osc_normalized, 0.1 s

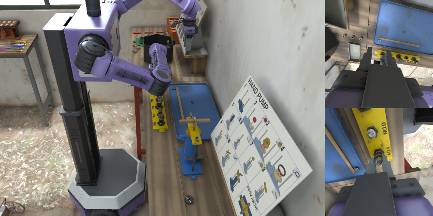R 327 113 65, 0 0 -100, -100 -1 0, 21. L 485 187 270, 0 0 -100, 9 -100 0, 36. Base. Camera 339 -1198 931, 1 79 -62, 100 0 2

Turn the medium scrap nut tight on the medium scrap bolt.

[0.000, 0.000, 0.000, 0.000, 0.001, -0.344, 1.00, 0.000, 0.000, 0.000, 0.000, 0.000, 0.000, 0.22, 0.000, 0.000, 0.000]
